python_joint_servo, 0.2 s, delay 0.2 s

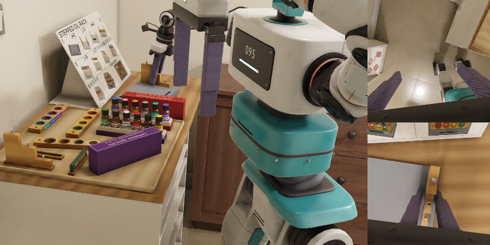R joints 102 120 -104 78 -95 73 -2, 167 -764 38, 16 -13 -98, -63 -78 0, 28. L joints 140 48 -102 100 -52 109 -125, 370 239 368, 0 0 -100, 0 -100 0, 128. Torso joints 375. Base. Camera 617 908 631, -30 -86 -41, -95 31 6
right.servo_j([1.772, 2.101, -1.809, 1.367, -1.652, 1.279, -0.035])
right.gripper.move(0.028)
left.servo_j([2.446, 0.838, -1.785, 1.746, -0.912, 1.901, -2.183])
left.gripper.move(0.128)
torso.move(0.375)
base.move(0.000, 0.000, 0.000)

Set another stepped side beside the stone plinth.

right.servo_j([1.744, 2.097, -1.648, 1.384, -1.664, 1.420, -0.029])
